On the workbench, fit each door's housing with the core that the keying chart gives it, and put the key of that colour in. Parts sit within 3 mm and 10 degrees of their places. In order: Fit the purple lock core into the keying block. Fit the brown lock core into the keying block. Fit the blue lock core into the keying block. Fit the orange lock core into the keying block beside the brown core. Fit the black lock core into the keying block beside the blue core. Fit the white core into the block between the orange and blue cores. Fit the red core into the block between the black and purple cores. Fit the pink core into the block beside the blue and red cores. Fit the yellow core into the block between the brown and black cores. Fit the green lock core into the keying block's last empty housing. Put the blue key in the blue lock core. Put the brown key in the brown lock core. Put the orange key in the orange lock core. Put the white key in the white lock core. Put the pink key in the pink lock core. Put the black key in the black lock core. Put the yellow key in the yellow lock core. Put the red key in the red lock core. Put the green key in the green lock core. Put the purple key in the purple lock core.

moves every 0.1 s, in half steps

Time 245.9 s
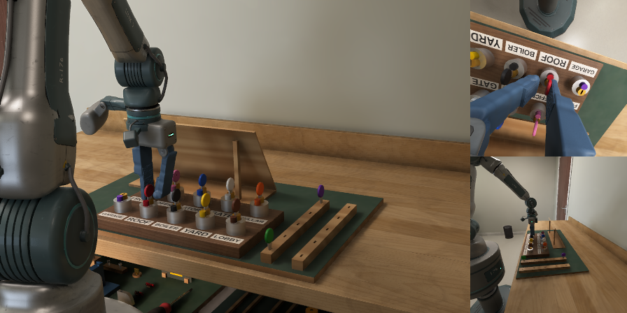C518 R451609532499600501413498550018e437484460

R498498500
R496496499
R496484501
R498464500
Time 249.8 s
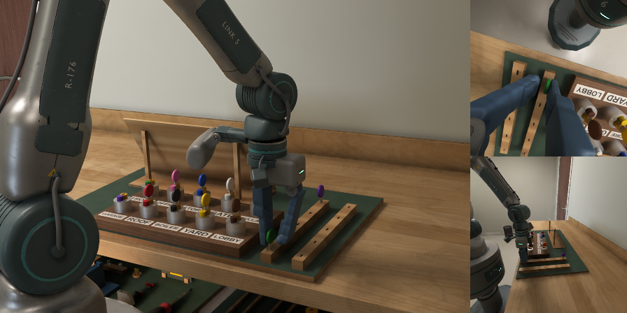C518 R507616490499600500413499550018e455484449

hold
R498498500500500498482
hold
hold
hold
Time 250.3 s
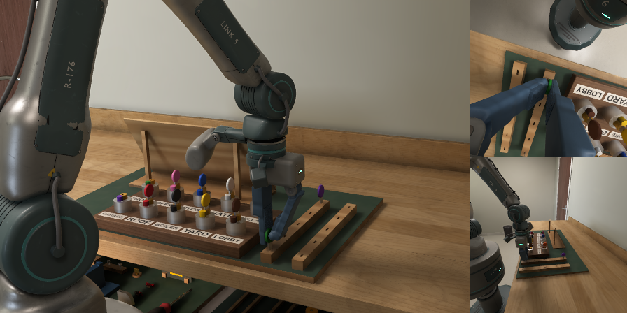C518 R508616490500600500413500550004e455484449

hold
hold
R498478500
R496452501
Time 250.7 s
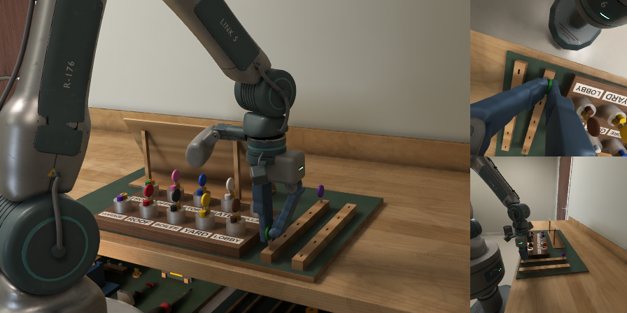C518 R508613490500600500413500550004e454483448

R488424508
R480410521
R464412543
R447428560500500502500
